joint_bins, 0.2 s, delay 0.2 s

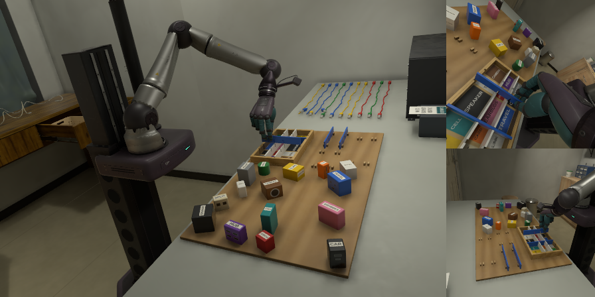R joints -81 50 -55 93 5 75 116, 422 213 851, 0 -4 -100, 3 -100 4, 0, tips 15 40 124, 23 54 125, 6 53 126, -10 41 57, -21 39 56. Torso joints 576. Base. Camera 861 -785 1300, -49 77 -40, 87 47 -17

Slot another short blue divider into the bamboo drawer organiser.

128 128 129 129 128 126 127 0 128 128 128 128 128 128 128 128 128 128 128 128 128 128 128 128 128 128 128
